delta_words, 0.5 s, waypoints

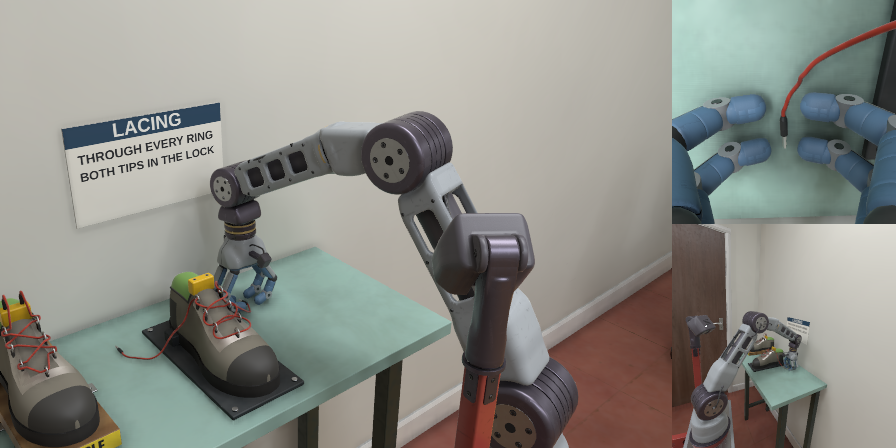R -165 696 1135, 3 100 -6, -75 -2 -66, 22, tips 18 -19 131, 18 19 131, -18 18 131, -18 -18 130. Base. Camera 697, 1 41 91, 100 -2 0

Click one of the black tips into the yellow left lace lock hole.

R right 2 up 80 near 17 tipaway 3 cw 1 tipleft 10 close 1t500500500i500499500m500501500r500500500 B500500500
